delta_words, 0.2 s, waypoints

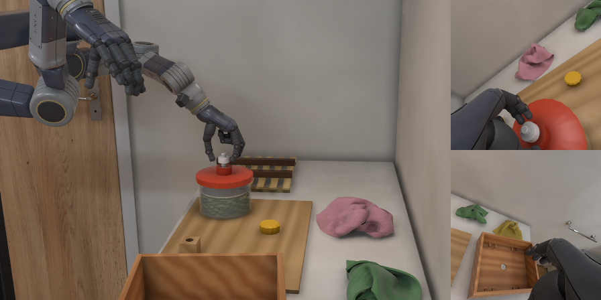R -208 194 1099, 0 100 0, 85 0 -53, 96, tips 15 -12 123, 21 106 124, 4 106 125, -13 107 122, -28 104 102. L -23 477 1561, -1 100 0, -99 -1 11, 40, tips 15 -19 125, 24 -74 125, 6 -74 125, -10 -40 66, -22 -39 60. Base. Camera 639, -1 28 96, 100 3 0

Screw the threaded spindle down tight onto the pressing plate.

R right 0 tipaway 0 L right 1 away 1 ccw 26 open 1t500500500i500500500m500500500r500500499l500500500 B500501500
